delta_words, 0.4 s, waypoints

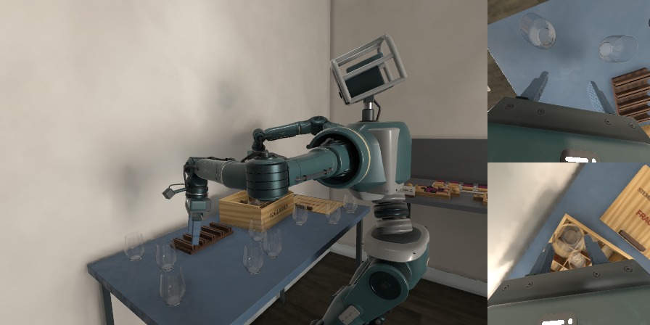R 62 271 1433, -6 94 34, 99 0 16, 58. L -168 335 781, -13 99 -5, -32 0 95, 76. Base. Camera 1281, -1 15 99, 100 4 0

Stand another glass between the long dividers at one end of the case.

R right 0 close 7 L left 41 down 22 near 101 ccw 5 tipleft 2
